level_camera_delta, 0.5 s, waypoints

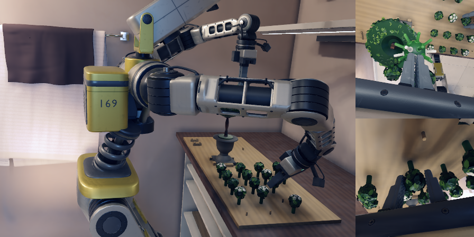R 340 422 900, -37 82 44, -77 -1 -64, 34. L 241 133 1100, 0 100 0, 10 0 -100, 4. Base. Camera 1255, 1 25 97, 100 -6 0

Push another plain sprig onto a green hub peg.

R501454505503499499498 L500500500500500500496 B500500500
